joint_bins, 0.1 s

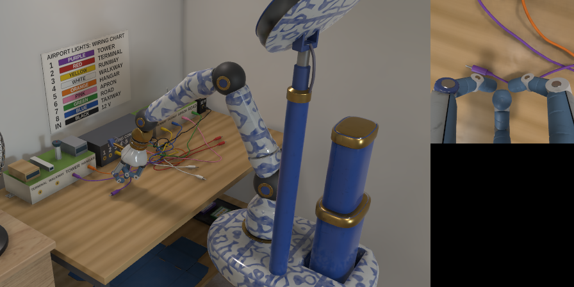R joints -8 22 5 109 6 32 111, 546 125 32, 27 15 -95, -21 -96 -21, 20, tips 0 -17 133, 15 9 133, 17 -10 97. Torso joints 394. Base. Camera -516 1185 960, 49 -74 -46, -82 -57 4

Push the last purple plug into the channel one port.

136 129 135 126 131 130 110 36 128 128 128 128 128 128 128 128 128 128 128 128 128
